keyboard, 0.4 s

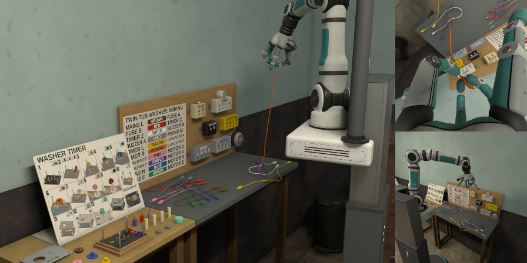R 340 201 2245, -32 93 18, -81 -37 46, 19, tips 0 -17 133, 109 -35 132, 11 14 133, -11 14 133, -112 -36 130. Base. Camera 721, 0 22 97, 100 0 0

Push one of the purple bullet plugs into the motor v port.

> a1 w1 x15 ring 1 0 0
